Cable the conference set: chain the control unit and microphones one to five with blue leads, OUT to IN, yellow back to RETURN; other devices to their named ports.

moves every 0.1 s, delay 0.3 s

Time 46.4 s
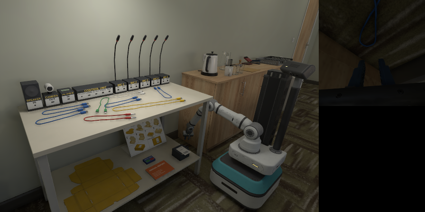C523 R585793708500591541400500498026e621666645

R498513506
hold
hold
hold
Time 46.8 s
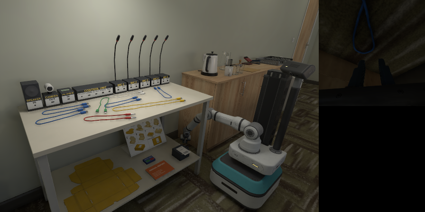C523 R582807713505590543401500512026e620682645

R500510504500501500496
R499522507500502500500
R500529507499503500500
R499527507
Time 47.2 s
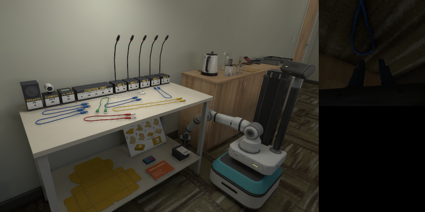C523 R582808714505590543401500512024e620684645

R499524505
R499519503500501500500
R499514502
R500512500
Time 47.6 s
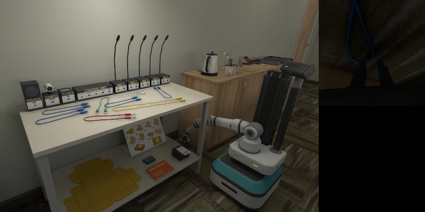C523 R582820716507590542401500515022e622700644

hold
R500505500
hold
hold
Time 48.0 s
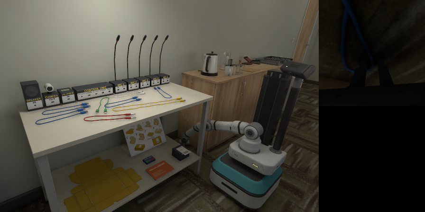C523 R582824717508590542401501516022e623706642

R500505500500499501478
hold
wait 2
R499505500500500501500
hold
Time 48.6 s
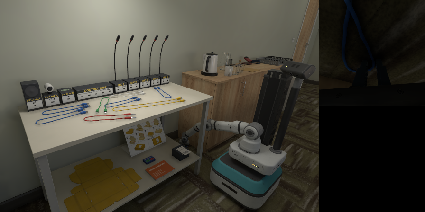C523 R582824717507591542401501516004e623706643

R499503499
R499494497
R500482493499499501500
R503467489497498501500
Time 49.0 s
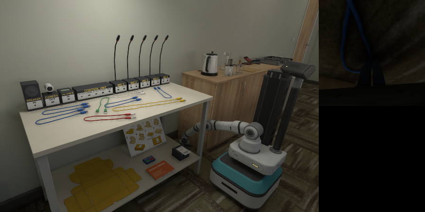C523 R582824716507591542401500516004e623706643

R505458485495497500500
R506454484494497500500
R507454483494497500500
R507455483494497500500
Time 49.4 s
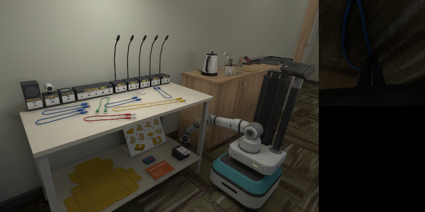C523 R583812712505592539401500513004e621686645

R507455482494496500500
R508456481494496501500
R509457480494497501500
R510458480494497500500
